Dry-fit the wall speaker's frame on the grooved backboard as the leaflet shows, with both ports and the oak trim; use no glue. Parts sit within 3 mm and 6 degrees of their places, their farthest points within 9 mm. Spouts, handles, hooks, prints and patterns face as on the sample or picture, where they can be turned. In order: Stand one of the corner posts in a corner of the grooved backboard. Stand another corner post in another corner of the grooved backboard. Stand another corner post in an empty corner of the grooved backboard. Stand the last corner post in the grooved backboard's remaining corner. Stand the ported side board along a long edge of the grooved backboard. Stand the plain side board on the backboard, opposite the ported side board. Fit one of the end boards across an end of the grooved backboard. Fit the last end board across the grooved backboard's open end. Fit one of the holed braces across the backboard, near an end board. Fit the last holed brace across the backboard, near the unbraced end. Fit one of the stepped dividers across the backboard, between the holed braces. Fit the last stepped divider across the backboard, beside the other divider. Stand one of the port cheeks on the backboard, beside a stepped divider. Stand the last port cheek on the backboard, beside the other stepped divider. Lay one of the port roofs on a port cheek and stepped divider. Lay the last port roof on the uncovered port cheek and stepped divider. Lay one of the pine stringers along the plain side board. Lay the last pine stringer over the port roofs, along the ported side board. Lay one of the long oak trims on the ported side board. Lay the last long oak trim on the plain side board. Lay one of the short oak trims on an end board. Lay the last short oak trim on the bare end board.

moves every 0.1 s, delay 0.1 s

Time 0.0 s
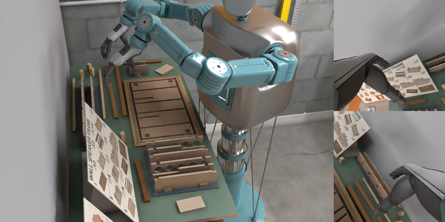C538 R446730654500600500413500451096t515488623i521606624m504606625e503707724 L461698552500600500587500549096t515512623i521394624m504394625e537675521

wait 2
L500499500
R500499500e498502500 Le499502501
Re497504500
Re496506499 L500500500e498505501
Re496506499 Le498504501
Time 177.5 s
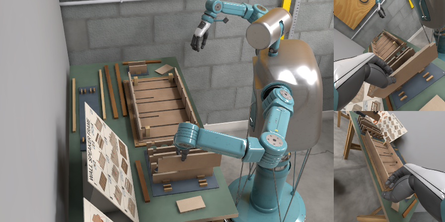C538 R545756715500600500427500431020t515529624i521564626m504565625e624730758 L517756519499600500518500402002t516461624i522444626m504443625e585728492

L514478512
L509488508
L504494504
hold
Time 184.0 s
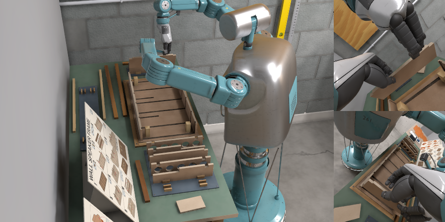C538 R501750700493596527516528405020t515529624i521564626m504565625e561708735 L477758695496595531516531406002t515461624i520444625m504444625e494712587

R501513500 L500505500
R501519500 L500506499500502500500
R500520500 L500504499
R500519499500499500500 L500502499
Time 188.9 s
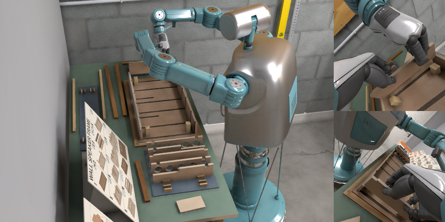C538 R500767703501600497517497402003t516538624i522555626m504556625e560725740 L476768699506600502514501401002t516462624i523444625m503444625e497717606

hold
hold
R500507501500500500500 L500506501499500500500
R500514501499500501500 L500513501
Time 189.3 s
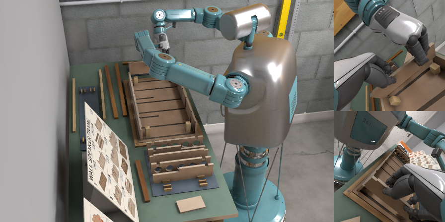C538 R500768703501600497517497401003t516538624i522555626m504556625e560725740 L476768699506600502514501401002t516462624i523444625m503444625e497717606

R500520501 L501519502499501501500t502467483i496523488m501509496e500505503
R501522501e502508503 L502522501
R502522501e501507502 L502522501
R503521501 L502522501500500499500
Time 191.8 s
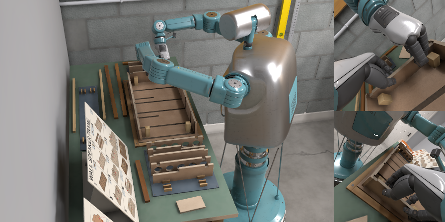C538 R500782703500600496517496402008t515535624i522558626m504558625e561732742 L477783699505600502514501401008t515465625i521442626m504442625e496724606

Rt500495500i500507499m500505500 Li500495500
Ri499505499 Li500497500
Rt500499500i499501500 Lt500501500
Lm500499500
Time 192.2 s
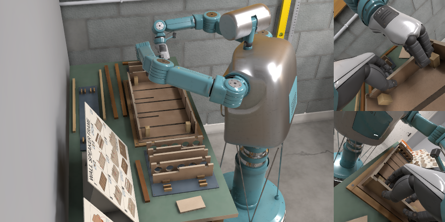C538 R500782703500600496517496402018t515530624i521564625m504563625e561732742 L477783699505600502514501401018t515470625i521437626m504437625e496724606

hold
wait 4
R500491500 L500490500
R502481501500501500500t500499500i500501500m500501500 L500481498500501500500t500502500i500497500m500498500
R509477507500507500500e515485514 L499478488500506500500t500503500m500497500
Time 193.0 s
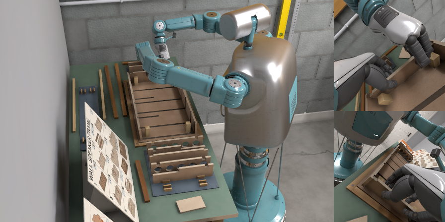C538 R500780703500600496517496402018t515530624i521563625m504563625e561731742 L477780699505600502514501401018t515470625i521437626m504436625e496722606

R518479514500513500500 L498483477500512500500
R524484520500517499500 L496489469500516501500e493501473
R527488522500519499500 L496495465500519501500e493505473
R527490522500519499500 L496498463500520500500e494508474
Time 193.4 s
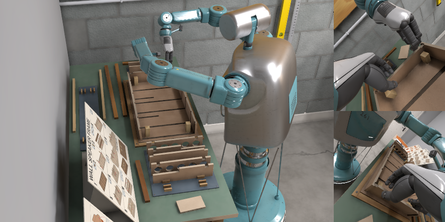C538 R508772710500600496498496400020t515530624i521564625m504564625e575726754 L475774689504600501496501400024t515473625i521434626m504434625e493722596

R527490521500519500500 L496499463500520500500
R527490522501520499500 L496499463500520501500
R528491522501520499500 L496499463500520501500
R527491522500519499500 L495499463500519500500
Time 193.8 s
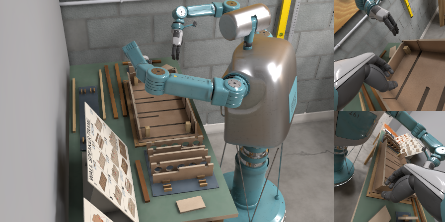C538 R519768719499600497469497405020t515530624i521564625m504564625e594724762 L474773674503600500468501405024t515473625i521434626m504434625e491726586

R527490522500519499500e546496510 L495499463500519500500
R527490522501519499500 L496499463499519501500e500501485
R527490522501519499500 L496498463499520501500e501499487
R527490522500520500500 L496498463499520501500e501500488
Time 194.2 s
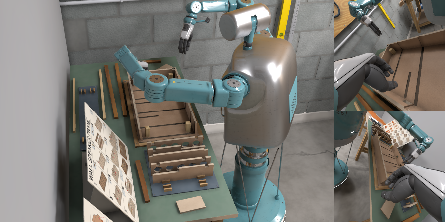C538 R530764728499600498444498417020t515530624i521564625m504564625e613723765 L472773658502600500443501418024t515473625i521434626m504434625e491727579

R527491522500520499500 L496499463500520501500e500501489
R527491522501519499500 L496499463500519501500e500500489
R527490522501519499500 L495498463500519500500
R526490521501519499500 L495498463499519500500
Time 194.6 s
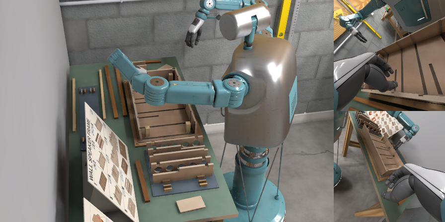C538 R542760737499600499423499436020t515530624i521564625m504564625e630726765 L470772643500600500423500437024t515473625i521434626m504434625e491728574

R525491520501518499500 L496499463499520501500
R520493516501514500500 L496499463500520501500
R514495511500510500500 L496499463500519501500
R507497506 L496499463499519501500e502496489
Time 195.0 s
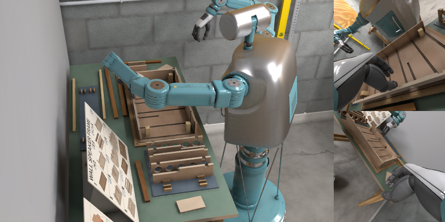C538 R551757744499600500411499455020t515530624i521564625m504564625e640730762 L468771627500600500408500461024t515473625i521434626m504434625e492728570

L496501466499518501500e502496490
L497507477500512500500
L498514488500506500500
L500512496
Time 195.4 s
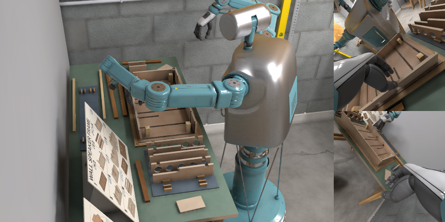C538 R552756745500600500409500458020t515530624i521564625m504564625e641730762 L467773615499600501402499481024t515473625i521434626m504434625e492729566

L500505499499501500500
hold
hold
hold
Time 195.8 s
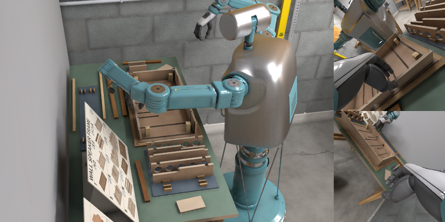C538 R552756745500600500409500458020t515530624i521564625m504564625e641730762 L467775615499600500402499483024t515473625i521434626m504434625e492729566

L500507501
L500514501
L500518500
L500517500
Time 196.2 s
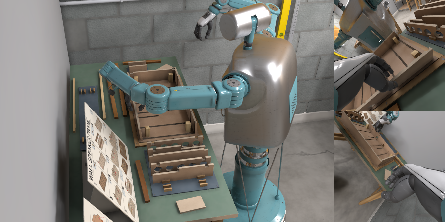C538 R552756745500600500409500458020t515530624i521564625m504564625e640730762 L467780615499600500402499483024t515473625i521434626m504434625e492731566

L500511500
hold
hold
Lt501495500i500503500m500503500
Lt501493500i500506500m500505500
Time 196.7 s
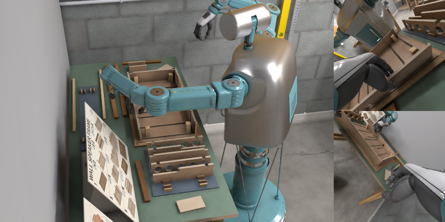C538 R552756745500600500409500458020t515530624i521564625m504564625e640730762 L467783615499600500402499483024t515473625i521434626m504434625e492733566

Lm500505500
Lt500495500i500506500m500505500
Lt500496499i500503499m500501500
Lt501487496i499509497m501504498
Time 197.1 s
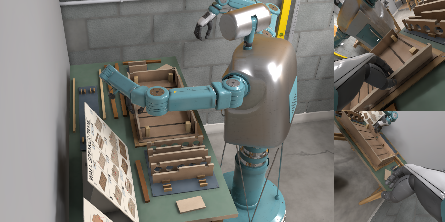C538 R552756745500600500409500458020t515530624i521564625m504564625e640730762 L467783615499600500402499483010t515465625i521441626m504440625e492733566

Lt500498499i500502499m500501499
L501500500t500494498i500505499m500503499
L503500500t501488496i499509497m500504499
L504500500t502483494i499511496m500505499
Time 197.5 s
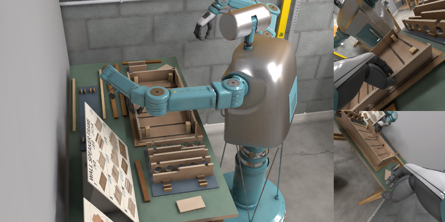C538 R552756745500600500409500458020t515530624i521564625m504564625e640730762 L467783615499600500402499483005t515464624i521444625m504443624e492733566

L504500501t502484494i499509497m500503499
L504500501500500500500t502486495i500507497m500501499
L504500501t501488496i500505498
L503501501t501489497i500503499m500499501
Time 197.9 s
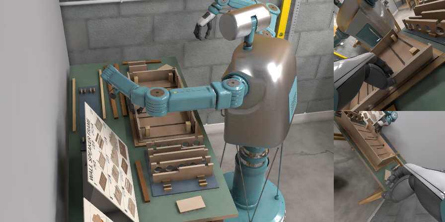C538 R552756745500600500409500458020t515530624i521564625m504564625e640730762 L468783615498600500402498482005t515465624i521446624m504444624e492733565

L503502501t501489497i500502500m500500501
L503501501
L502500501t501492498i500501500
L502499500t500497499i500500499
Lt500500499i500499500m500499500
Lt500501500i500498500m500498500
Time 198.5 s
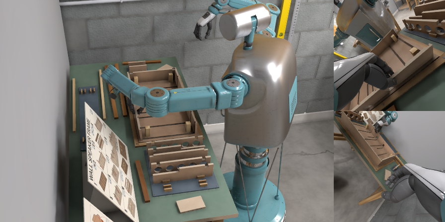C538 R552756745500600500409500458020t515530624i521564625m504564625e641730762 L468783615499600500402498482007t515467625i521446624m504444624e492733565

L501500501i500497500m500497500
Lt500501500i500497500m500496500
Lt500501499i500496500m500496500
Lt500501499
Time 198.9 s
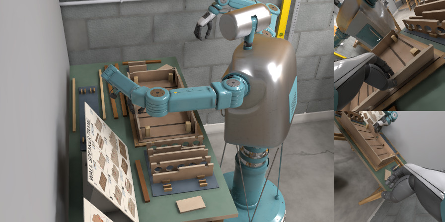C538 R552756745500600500409500458020t515530624i521564625m504564625e641730762 L468783615499600500402499483014t515470625i521443624m504440624e492733565

hold
hold
hold
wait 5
L500490500
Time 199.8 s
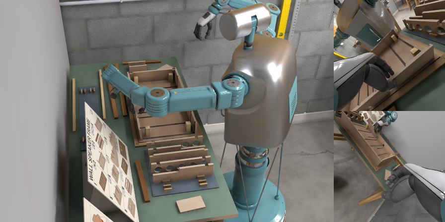C538 R552756745500600500409500458020t515530624i521564625m504564625e640730762 L468783615499600500402499483016t515471624i521440624m504438624e492733565

L500480500t500501500i500498500m500499500e501488499
L500475500i500497501m500498501
L501477499t500500501i500497501
L500485500i500498501m500498501
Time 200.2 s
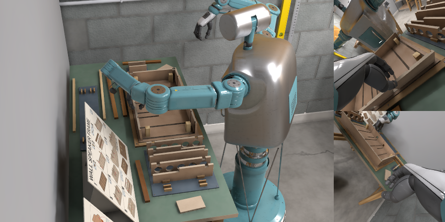C538 R552756745500600500409500458020t515530624i521564625m504564625e640731762 L469774615498600500402498482019t515472624i521437625m504437625e492729565

Lt500499500m500499500
Li500499500
hold
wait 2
B499501503
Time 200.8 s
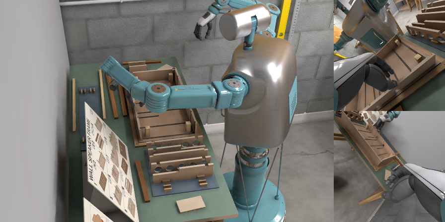C538 R552756745500600500409500458020t515530624i521564625m504564625e640731762 L469772615499600500402499482019t515471624i521436625m504436625e492728565

B498504512
B497509525
B495514539
B493518550
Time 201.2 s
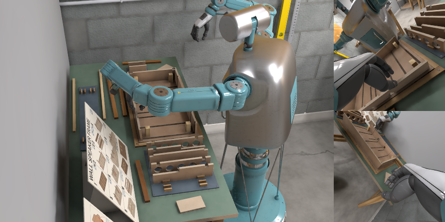C538 R544756737500600499413500451020t515530624i521564625m504564625e631731760 L469772601499600499403499476019t515471624i521436625m504436625e497728553

B491521559
B490524567
B489526572
B489526574
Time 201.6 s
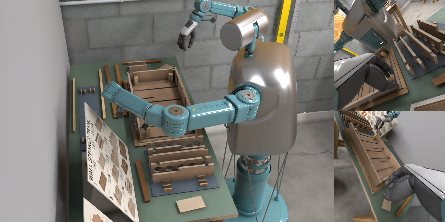C538 R526756715500600499422500437020t515530624i521564625m504564625e611731753 L476772568499600499409499460019t515471624i521436625m504436625e508728530

B489526574
B489525572
B490524567
B491521560
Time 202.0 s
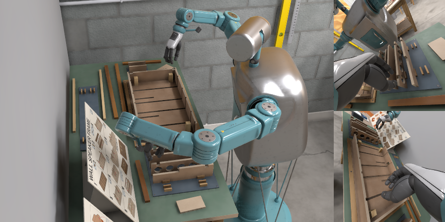C538 R507756677500600500440500420020t515530624i521564625m504564625e577730733 L494773522499600499421499438020t515471624i521436625m504436625e539728490

B492518551
B494514539
B497509527
B499504514
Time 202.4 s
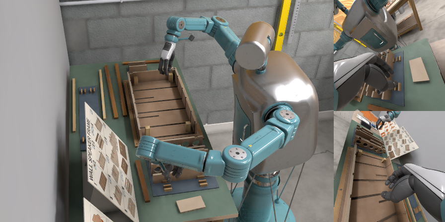C538 R502756656500600500450500413020t515530624i521564625m504564625e564730721 L508772501499600499430499429020t515471624i521436625m504436625e557728475

hold
hold
hold
hold
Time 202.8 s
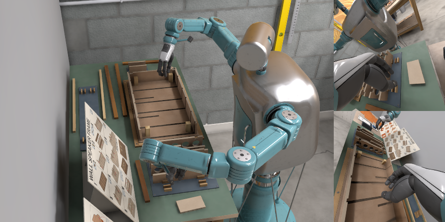C538 R501756656500600500451500413020t515530624i521564625m504564625e563731720 L509772501499600499430499429019t515471624i521436625m504436625e557728474

R500500498 L500500501
R502501491500498500500 L499500506500497500500
R505503481500496500500 L497499512500492500500
R509505467500494500500 L495499520500487500500
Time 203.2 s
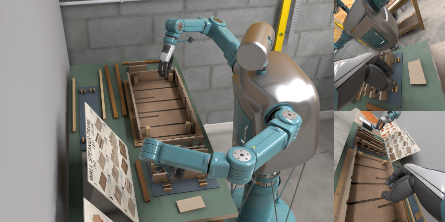C538 R502757652500600499453500412020t515530624i521564625m504564625e562730720 L508772503499600499434499425019t515471624i521436625m504436625e557728474

R512506455500492500500 L493499526500483500500
R514507448500490500500 L493499530501481500500
R514508446500490500500 L493500531501480500500
R514508446500490500500e466484479 L492500532501480500500e502497499
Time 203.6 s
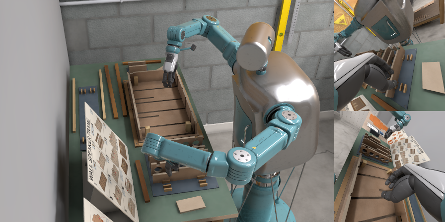C538 R507759631500600500465500406020t515530624i521564625m504564625e550725715 L506772515500600499455499411020t515471624i521436625m504436625e557729474

R514508446499490500500e465484476 L492499532501480500500
R514507447499490500500e464485471 L492498532501480500500
R515508446499490500500e464485467 L493499531501480500500
R514508446499490500500 L493499531500479500500
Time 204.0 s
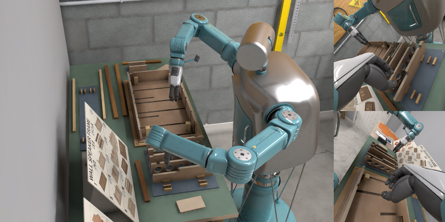C538 R513763609500600500479500402020t515530624i521564625m504564625e535718702 L502772528500600499483499402020t515471624i521436625m504436625e557727474

R514507446499490500500 L492499531500479500500
R514507446500490500500 L492499532501480500500
R514507446500490500500e470492449 L493500529501482501500
R514508446499490500500e475494446 L495507520501487501500
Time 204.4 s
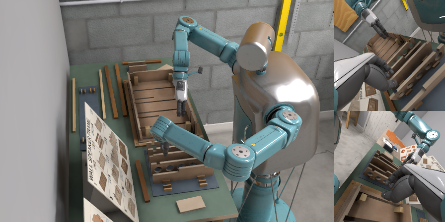C538 R519765589500600501491501400020t515530624i521564625m504564625e524715688 L500771540501600499508499400020t515471624i521436625m504436625e556726475

R514508446499490500500e479497446 L498514511500493500500
R514508446499490501500e483499445 L499512505500497500500
R514508447499490501500e487502445
R513508448499490500500e491505446
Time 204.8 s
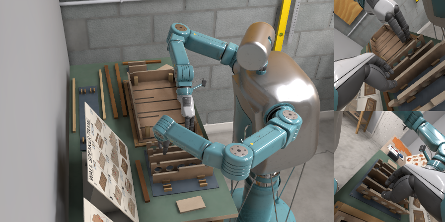C538 R525769564500600500508500400020t515530624i521564625m504564625e513713659 L498776544500600499518499402020t515471624i521436625m504436625e555726476

R512508452499491500500e495507449
R509513467499494500500
R504516484499497500500
R500512495 L500500500
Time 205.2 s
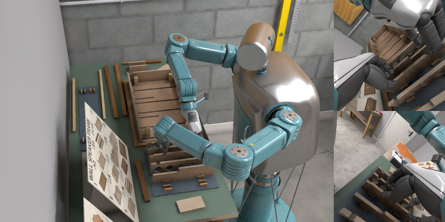C538 R529773550501600500517500401020t515530624i521564625m504564625e512716645 L499775544500600499518499402020t515471624i521436625m504436625e555726476

hold
hold
hold
hold
hold
